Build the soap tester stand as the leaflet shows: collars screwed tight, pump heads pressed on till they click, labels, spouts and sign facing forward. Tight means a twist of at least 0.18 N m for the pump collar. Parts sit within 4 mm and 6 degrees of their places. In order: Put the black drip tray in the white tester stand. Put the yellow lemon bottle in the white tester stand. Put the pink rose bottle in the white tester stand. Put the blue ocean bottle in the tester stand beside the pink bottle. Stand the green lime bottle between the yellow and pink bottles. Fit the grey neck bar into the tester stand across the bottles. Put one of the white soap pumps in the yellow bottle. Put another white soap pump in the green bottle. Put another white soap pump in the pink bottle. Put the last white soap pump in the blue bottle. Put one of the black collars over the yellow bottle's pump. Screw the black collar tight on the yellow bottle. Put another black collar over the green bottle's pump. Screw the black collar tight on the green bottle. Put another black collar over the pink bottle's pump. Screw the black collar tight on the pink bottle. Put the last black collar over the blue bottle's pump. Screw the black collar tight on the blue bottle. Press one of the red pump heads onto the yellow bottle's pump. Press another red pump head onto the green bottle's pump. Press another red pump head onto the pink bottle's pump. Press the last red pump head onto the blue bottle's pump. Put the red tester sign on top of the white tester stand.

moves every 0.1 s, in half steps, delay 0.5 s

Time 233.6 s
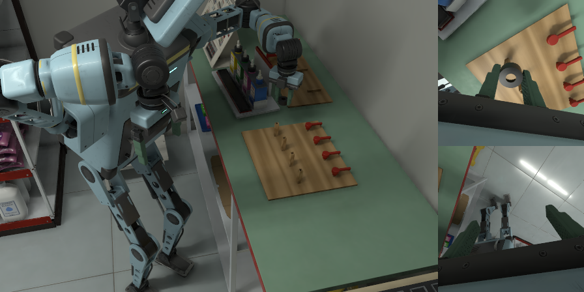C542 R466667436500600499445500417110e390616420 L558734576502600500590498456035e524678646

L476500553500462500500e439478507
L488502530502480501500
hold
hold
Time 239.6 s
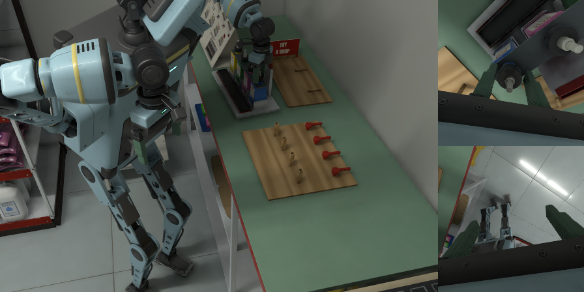C542 R466667436500600499445500417110e390616420 L540737614501600500553500585045e485657662

L500500500500390500500e500500500
L500502500502390501500
L500500500502392501500
L500500500500392500500e500502500
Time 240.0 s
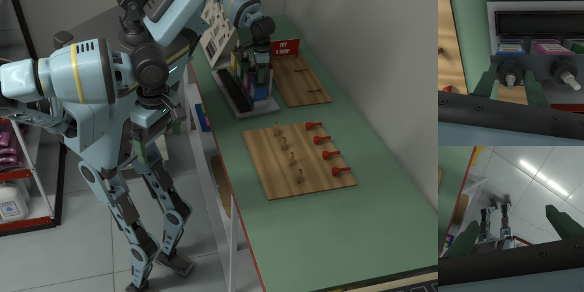C542 R466667436500600499445500417110e390616420 L540737614501600500483500599045e484657662

L500500500500392500500
L500500500500392500500
L500500500500392500500e500500500
L500500500500390500500
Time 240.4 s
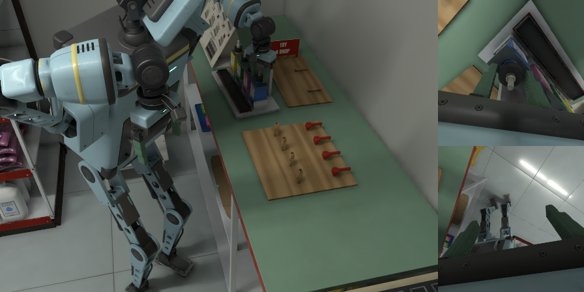C542 R466667436500600499445500417110e390616420 L540737614500600500416500554045e485657662

L500500500500392500500
L500500500502392501500e503500499
L500500500502390501500
L500500500500390500500e500502500
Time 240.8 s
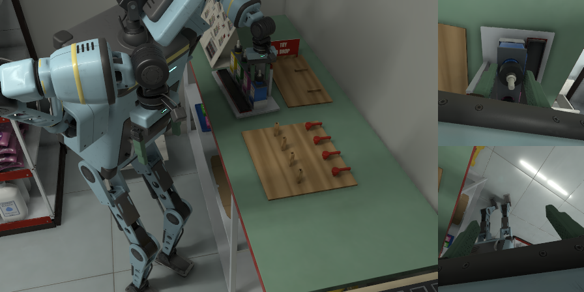C542 R466667436500600499445500417110e390616420 L540737614500600500403500475045e485656662

L500500500501392498500
L500500500501392498500
L500500500500392500500e500502500
L500500500500392500500
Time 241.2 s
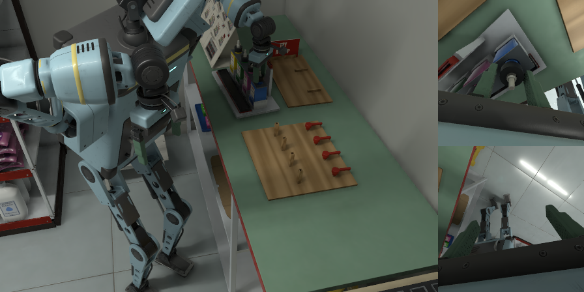C542 R466668436500600499445500417110e390616420 L540737614500600500453500412045e485656662

L500500500500392500500
L500500500500392500500e500500500
L500500500500390500500
L500500500502392501500
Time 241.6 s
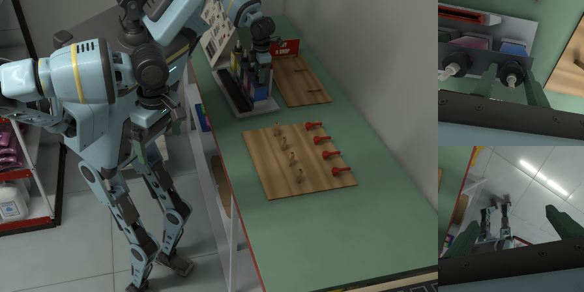C542 R466667436500600499445500417110e390616420 L540737614501600500533500406045e485655662

L500500500502392501500e503500499
L500500500501392498500
L500500500501416498500
L500500500500460500500
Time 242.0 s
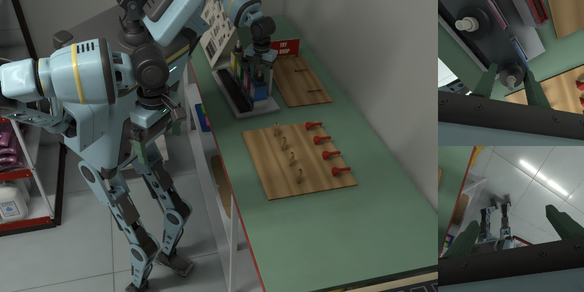C542 R466667436500600499445500417110e390616420 L540737614500600500592500461045e485656662

L500500500500490500500
hold
hold
L500500500500502500460
